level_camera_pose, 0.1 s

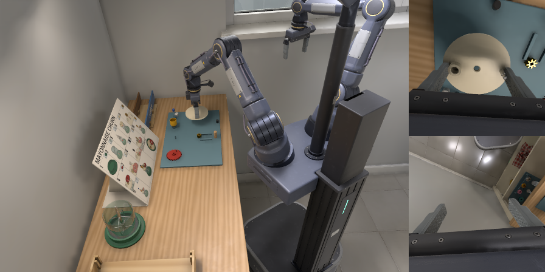R 395 664 1363, 0 100 0, -87 0 -50, 110. L -104 913 1282, 0 100 0, 9 0 -100, 96. Base. Camera 1001, -4 65 76, 100 7 0
R599666591500600500413500450110 L474728570500600500509500400096 B500500500

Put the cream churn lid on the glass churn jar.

L470719561500600500509500400085
